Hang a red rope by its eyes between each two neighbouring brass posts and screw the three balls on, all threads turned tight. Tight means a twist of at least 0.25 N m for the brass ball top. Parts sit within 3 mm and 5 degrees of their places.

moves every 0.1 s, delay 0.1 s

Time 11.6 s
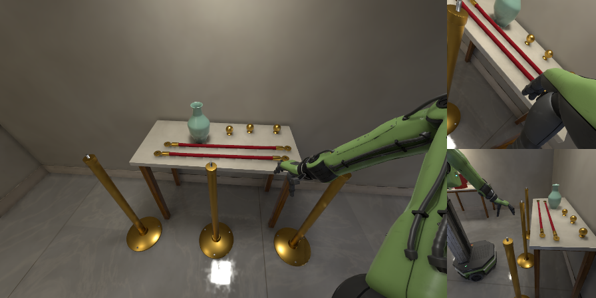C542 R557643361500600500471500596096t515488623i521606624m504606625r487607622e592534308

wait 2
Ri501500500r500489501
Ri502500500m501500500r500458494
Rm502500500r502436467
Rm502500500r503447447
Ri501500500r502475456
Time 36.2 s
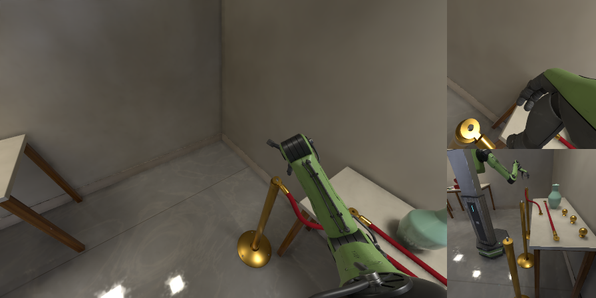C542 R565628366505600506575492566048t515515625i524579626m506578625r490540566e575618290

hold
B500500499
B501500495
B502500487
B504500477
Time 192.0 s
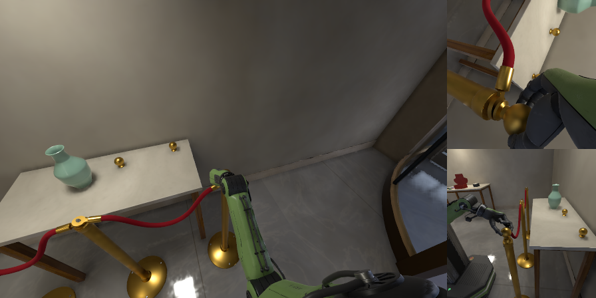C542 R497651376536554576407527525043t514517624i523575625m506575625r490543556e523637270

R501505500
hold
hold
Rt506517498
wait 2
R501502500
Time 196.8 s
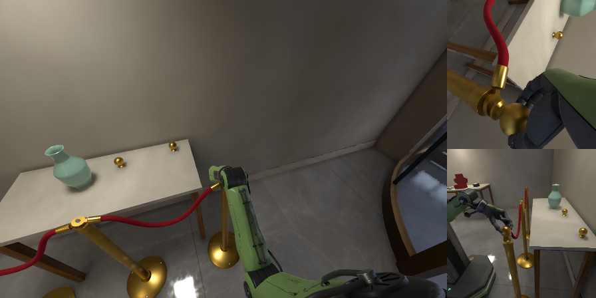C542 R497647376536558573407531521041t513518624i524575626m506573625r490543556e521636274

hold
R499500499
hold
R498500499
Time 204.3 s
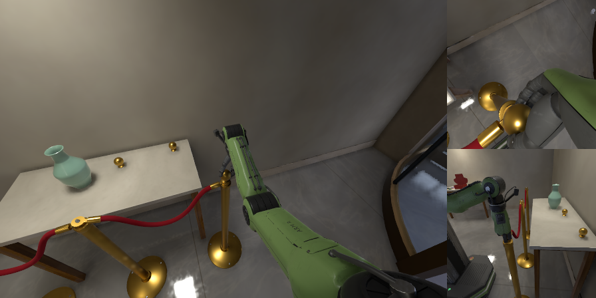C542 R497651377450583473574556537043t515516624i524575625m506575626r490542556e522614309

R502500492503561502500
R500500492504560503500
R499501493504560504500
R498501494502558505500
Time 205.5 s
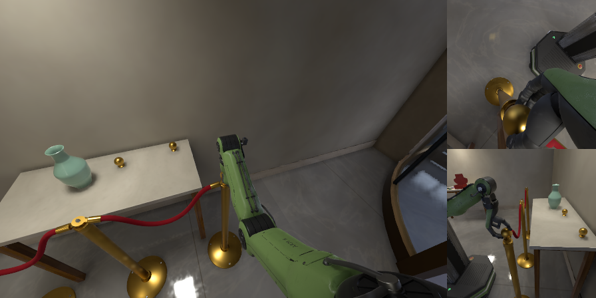C542 R498651376471578556536563431044t515515625i524574625m506574625r490542556e519621300

R499498500
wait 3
R499498500501499500500t501509499i499495500m500495499r500501500
R499498500501497500500t500501500i500499500m500499500r500501500
R500499501501493500500t500498500i500501500m500501500r500499500
R500499501501485499500t500497500i500502500m500502500r500499500
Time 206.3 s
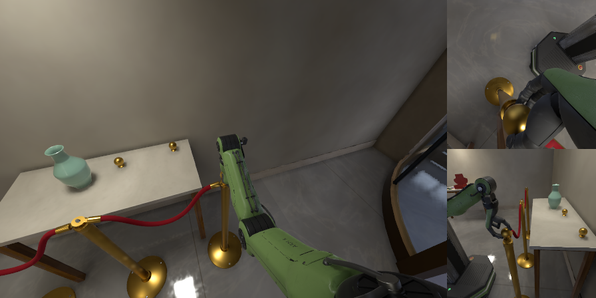C542 R498651376469578555538563433045t516515625i524576626m506576626r490543556e519621300

R502500503500468497500t499495500i500502500m500503500
R504500505499452495500t500494500i500506500m500507500r500500502
R504500506498444495500t500497499i499506499m500507499r500499505
R503500506496442495500t500499500r500500507
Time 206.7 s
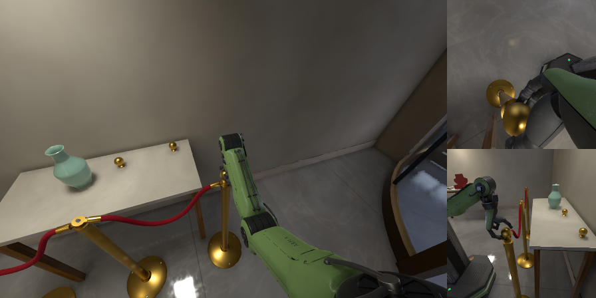C542 R498650376453579539564561454054t515511625i524580626m506579626r490542556e521620302

R501500506496441496500i500501500m500501500r500499506
R499500506497441498500r500499505
R498500506497441499500
R497500505497441499500r500500502
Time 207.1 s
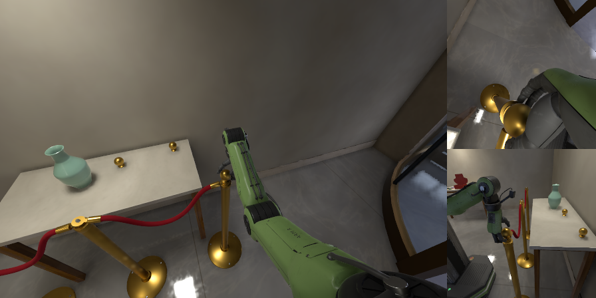C542 R498650377445583490581556515059t515510625i524584625m506584625r490541564e522615308

R497500505498441500500
R495500504498442501500t500501500r500500501
R494499503498442501500
R493500501498441501500
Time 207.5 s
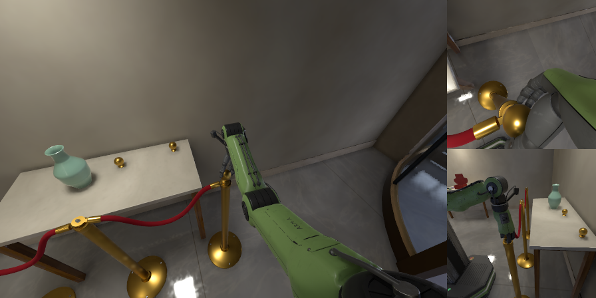C542 R498651377472581449544558568059t515510625i524583625m506584626r490540566e520608314

R494500500498441502500
R494500499499441502500
R494500498499441502500
R494500496499442502500
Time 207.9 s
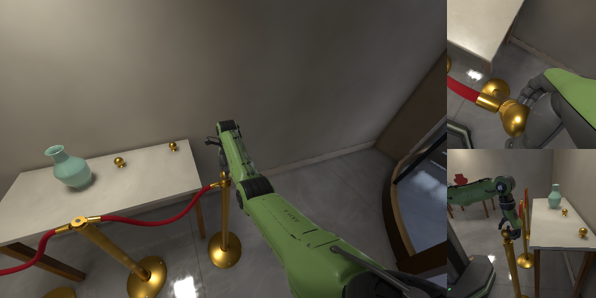C542 R497650377519580443478560577058t515510625i524583625m506584626r490540566e516601318

R495499495500442502500
R496500494500442502500
R498500493500441502500
R500500494500441502500
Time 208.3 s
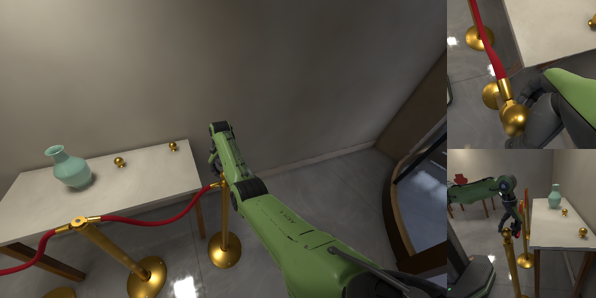C542 R496650377553581474427559535058t515510625i524583625m506584626r490540566e512602316

R501500494501441502500
R502500494501441502500
R503500494501441501500
R504500495502442501500
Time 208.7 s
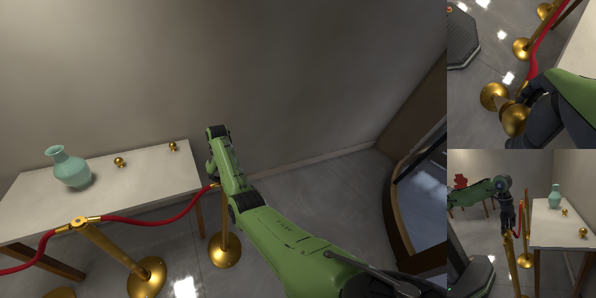C542 R496651376550582528428557461058t515510625i524583625m506584626r490540566e511611309

R506500496502442501500
R507500497502442500500
R507500499503446499500
R506501500503454499500
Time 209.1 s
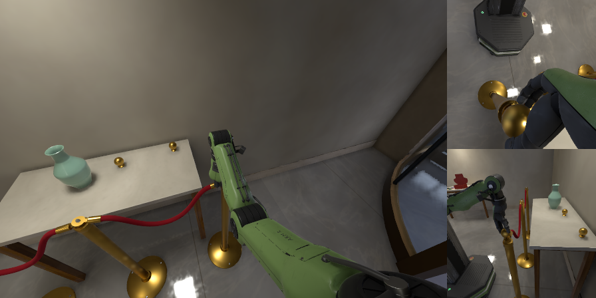C542 R497650376517581556471558424058t515510625i524583625m506584626r490540566e513616304

R504500501502472499500
R502500501501488500500
hold
hold
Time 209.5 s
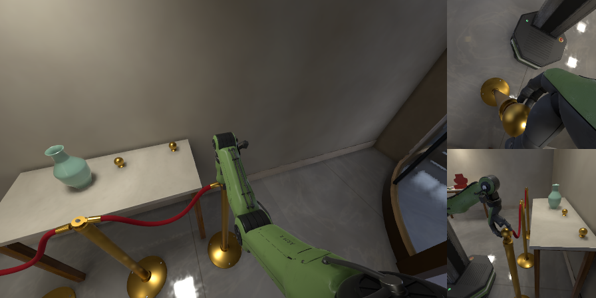C542 R497650376492579560506561421058t515510625i524583625m506584626r490540566e516619302

R500500500500501500500
hold
Rt500505500i500495500m500495500
hold
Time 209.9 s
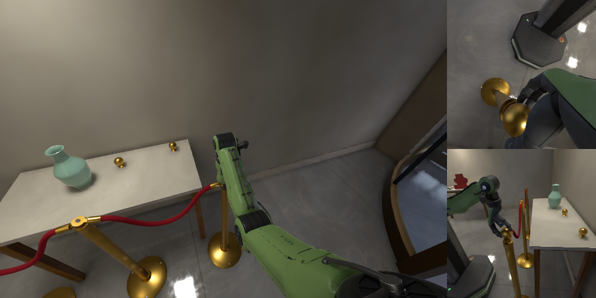C542 R497650376492579561506561421058t515510625i524583625m506583626r490540566e516619302

Ri500495500m500495500
Rt500504500i500495500m500494500
Rt500504500i500495500m500494500
Rt500499500i500495500m500499500
Rt500505500i499498500m500497499
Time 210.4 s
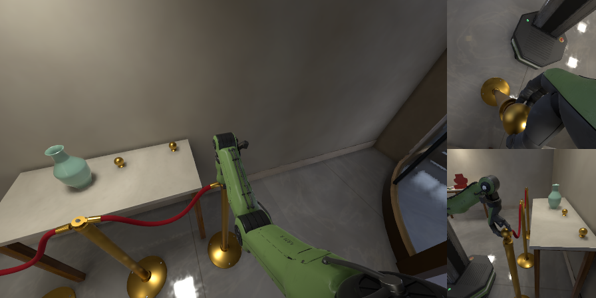C542 R497651376492579560506561421047t515514625i524576626m506577626r490540566e516619302

Rt501511498i499496499m500495498r500500497
Rt501517497i499493499m500492498
Rr500500497
R499499500499510500500t501516497i499490498m500490497r500500497
R497499500497528501500r500500497
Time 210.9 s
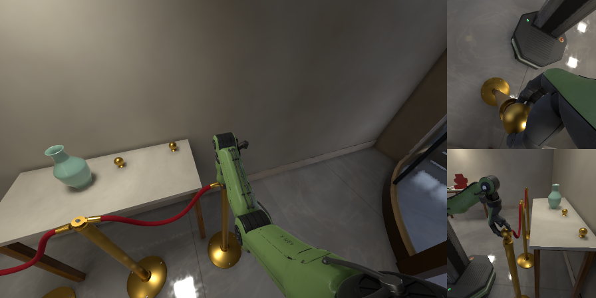C542 R497651376492579561505561421044t515517624i524576626m506576626r490540563e516619302

R495499501497545501500
R493499502497555500500i499492499m500490498r500500497
R493499503497560500500
R494500504498561499500
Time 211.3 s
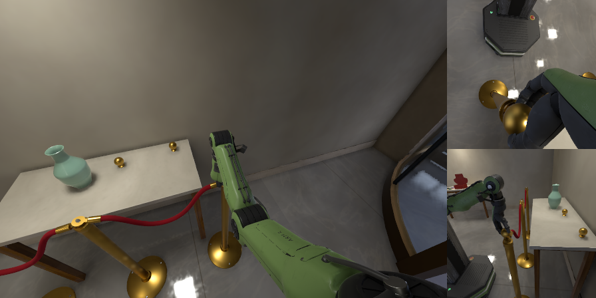C542 R497651376529582550455558432044t514517624i524576625m506577626r490540559e513613307

R495500505498561499500t503515498i499490498r500501498
R496500505498561499500
R497500506499561498500
R498500506500561498500m499489497r500501499
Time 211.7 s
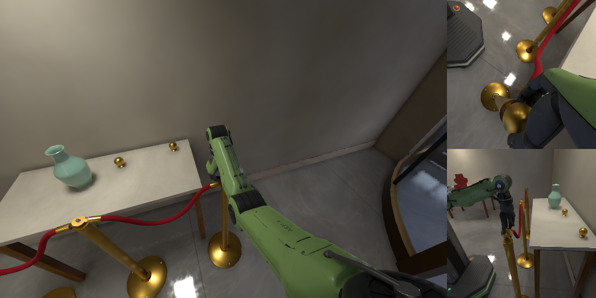C542 R497651377558581507419558489044t515518624i525576626m507577626r490541557e512605314

R500500505500561498500
R501500505501562498500
R503500505501561498500r499501499
R504500504501561498500
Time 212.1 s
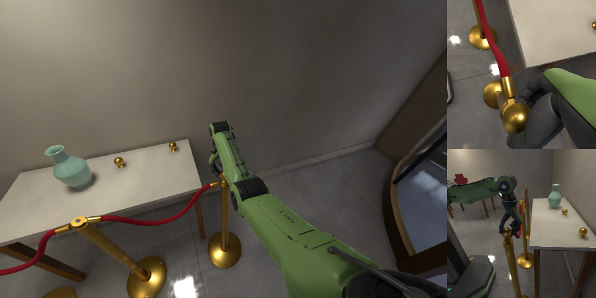C542 R497651377544580459441560554044t515517624i524575625m506576625r490542556e514601318

R505499502501560498500
R506499501502561498500
R506499500502561498500
R506499498503561499500
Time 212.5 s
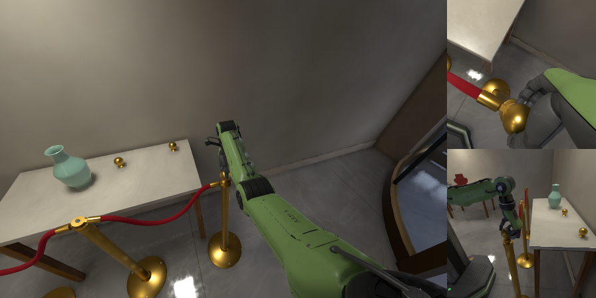C542 R497651377507580440495560580044t515517624i524575625m506576625r489543556e517603317

R506499497503561499500
R506499496503561499500
R505499495503561500500t505516497i498492499
R504500493503561500500
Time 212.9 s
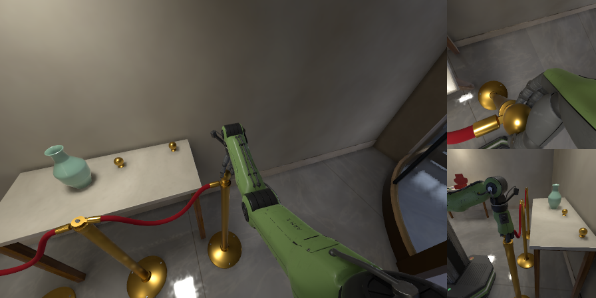C542 R497651377457582463565557550044t513517624i524575625m506576626r489543556e522612310

R503500493503561501500
R502500493503561502500
R500500493503561503500
R499501493503561504500
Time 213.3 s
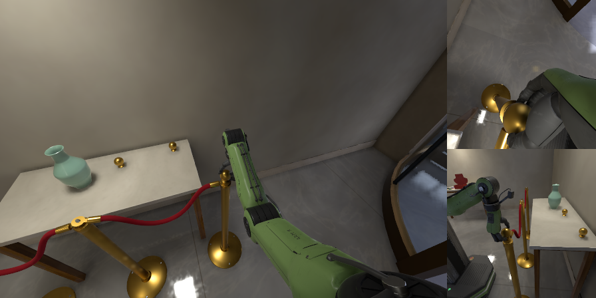C542 R498651376443582507582557494044t516518624i524576626m506577626r489543556e522618305

R498501494502558505500t501515498i499490498
R496500495500553504500
R496500497499540504500
R497499499500521502500t502518497i499492499m500492498
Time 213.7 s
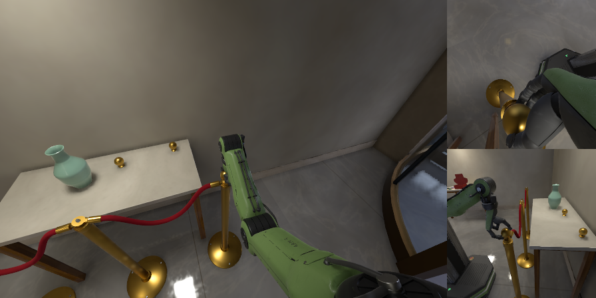C542 R498651376463578550549562439044t515516624i524575625m506575625r489543556e520621301

hold
hold
R499499500500498500500t502513498i499494499m500494498
R499499500500497500500t501504500i500498500m500498500
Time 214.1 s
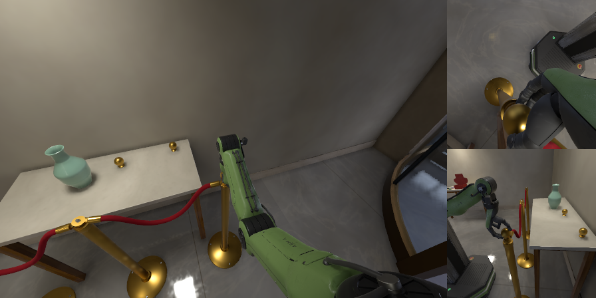C542 R498651376471578556536563431044t515516624i524575625m506576625r489543556e519621301

R500499500501493500500t500499500i500501500m500501500
R501500501501485499500t500498500i500502500m500502500
R502500502500468497500t499496500i500503500m500503500
R503500504499452496500t499495500i500503500m500504500
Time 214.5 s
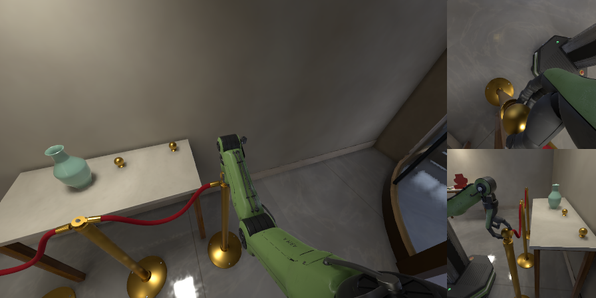C542 R498651376466578552544563436048t515515625i524577625m506577626r489543556e519621301

R503500506498443495500t500495500i500506500m500505500r500498504
R502499507497441496500t500497500r500499505
R501499506497441497500t500499500i500503500m501502500r500500507
R500500506497442498500r501499506
